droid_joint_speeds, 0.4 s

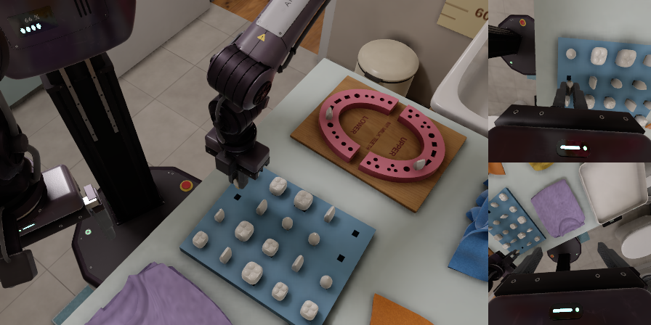R joints 133 21 -123 93 -74 39 155, 488 -133 332, 1 1 -100, 1 -100 -1, 110. L joints 91 50 -111 120 -72 -9 94, 362 173 85, 0 0 -100, 90 44 0, 13. Torso joints 790. Base. Camera 788 -42 831, -50 27 -82, 49 87 -1

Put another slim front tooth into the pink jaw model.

[-0.01, -0.01, 0.00, -0.01, 0.00, 0.00, 0.00, 0.00, 0.21, 0.64, -0.09, 0.22, -0.11, 0.06, -0.74, 1.00, 0.002, 0.000, 0.000, 0.000]
